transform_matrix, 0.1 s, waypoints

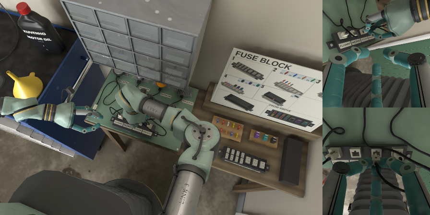R 483 13 853, 0 0 -100, -50 -87 0, 4, tips 0 -15 146, 11 7 146, -1 1 146. L 412 138 951, 32 -80 -50, 18 -47 87, 29, tips 0 23 146, 20 -11 146, -20 -11 147. Base. Camera 232 -192 1721, 37 14 -92, 34 -94 -1
right matrix: 0.865 -0.502 0.002 0.483 -0.502 -0.865 -0.002 0.013 0.003 0.000 -1.000 0.853; gripper: 0.004; thumb: 0.000 -0.015 0.146; index: 0.011 0.007 0.146; middle: -0.001 0.001 0.146
left matrix: 0.929 0.181 0.324 0.412 0.371 -0.465 -0.804 0.138 0.006 0.866 -0.499 0.951; gripper: 0.029; thumb: 0.000 0.023 0.146; index: 0.020 -0.011 0.146; middle: -0.020 -0.011 0.147
base: 0.000 0.000 0.000

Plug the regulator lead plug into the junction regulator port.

right matrix: 0.866 -0.500 0.002 0.483 -0.500 -0.866 0.005 0.012 -0.001 -0.005 -1.000 0.854; thumb: 0.000 -0.001 0.139; index: -0.009 -0.005 0.133; middle: 0.016 -0.009 0.133
left matrix: 0.929 0.180 0.325 0.412 0.371 -0.465 -0.803 0.138 0.006 0.867 -0.499 0.951; thumb: 0.000 0.022 0.146; index: 0.019 -0.010 0.146
base: 0.000 0.000 -0.001
